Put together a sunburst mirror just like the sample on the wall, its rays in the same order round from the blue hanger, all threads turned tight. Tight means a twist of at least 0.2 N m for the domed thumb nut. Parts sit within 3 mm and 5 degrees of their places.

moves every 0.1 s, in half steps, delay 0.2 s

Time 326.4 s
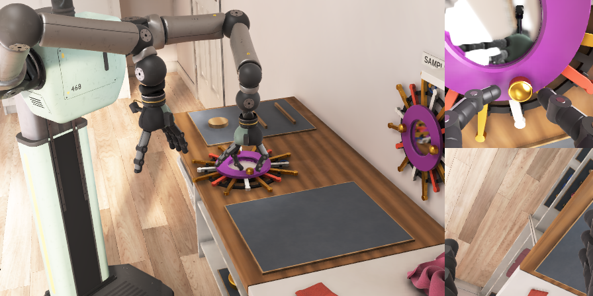C526 R449671591500600499565501576126t500425645i523574647m500574647r477574647e382576564 L511726676499600500599501488038t500529645i523397629m500473647r477397629e504625742

L498498500502384502500
L498500498502386500500e501508496
L498500498500388500500
L498502500500408500500
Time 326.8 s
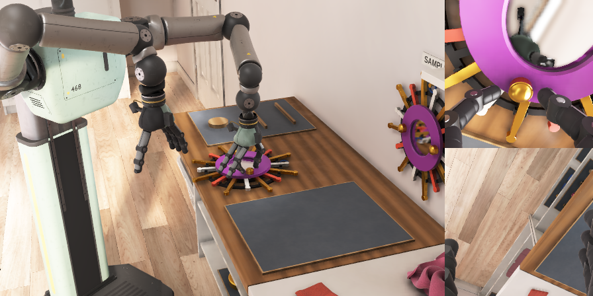C526 R449671591500600499565501576126t500425645i523574647m500574647r477574647e382576564 L511726675499600500573501569038t500529645i523397629m500473647r477397629e504626742

L498504500500434500500
L498502498500464500500
hold
hold
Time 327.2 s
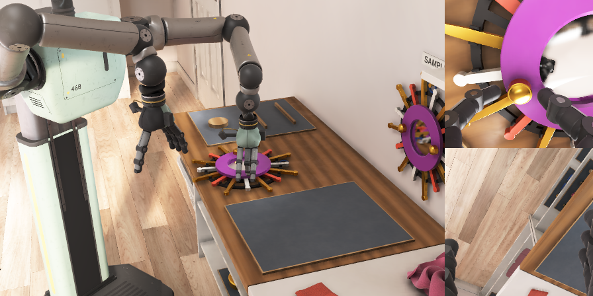C526 R449671591500600499565501576126t500425645i523574647m500574647r477574647e382576564 L511727675500600500513500599038t500529645i523397629m500473647r477397629e504628742

hold
L498498500500500500500t500496500m500504500
L498500502t500494500m500505500
L500500502m500505500
Lt500494500m500505500
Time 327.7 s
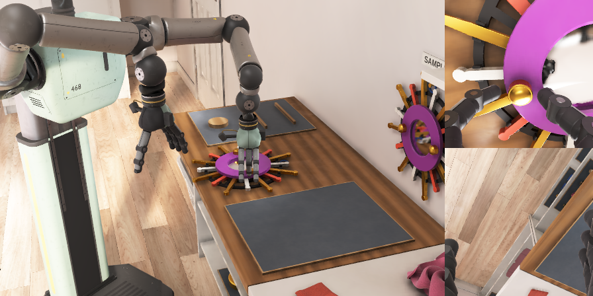C526 R449671591500600499565501576126t500425645i523574647m500574647r477574647e382576564 L511727675499600500508500600037t500529645i523397629m500474647r477397629e504628742

Lt500494500m500505500
Lt500494500m500505500
Lt500499500m500501500
Lt500489496i500502501m500517494r500503502
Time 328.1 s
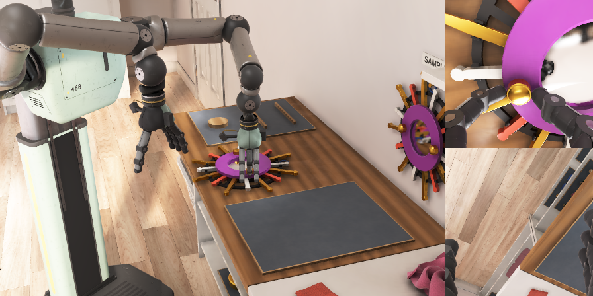C526 R449671591500600499565501576126t500425645i523574647m500574647r477574647e382576564 L511728676499600500507500600025t500522645i523397629m500480647r477397629e504629742

Lt500479490i500504504m500532484r500506505
Lt500471485i500506505m500541475r500506505
Li500506505r500506505
L498496498500502500500t500471485i500506505m500541475r500506505
L498496498500516500500t500472486i500506505r500507505e503492493
